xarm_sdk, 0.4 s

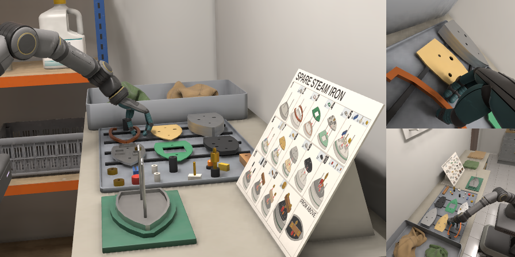R 541 333 21, 0 0 -100, 99 -11 0, 20, tips 12 23 104, 18 56 105, 3 56 105. Base. Camera 454 -1470 467, 14 96 -24, 99 -15 -4
arm.set_servo_cartesian([541.4, 332.5, 20.8, 180.0, 0.1, 83.5])
arm.set_gripper_position(216)
arm.move_thumb(12.3, 22.9, 104.3)
arm.move_index(17.9, 56.1, 105.3)
arm.move_middle(3.5, 55.8, 105.4)
base.move(0.0, 0.0, 0.0)

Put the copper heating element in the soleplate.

arm.set_servo_cartesian([540.8, 332.9, 20.7, 179.9, 0.1, 83.6])
arm.set_gripper_position(112)
arm.move_thumb(12.3, 27.9, 104.3)
arm.move_index(17.9, 51.1, 105.3)
arm.move_middle(3.5, 50.8, 105.4)
base.move(0.1, 0.0, 0.0)
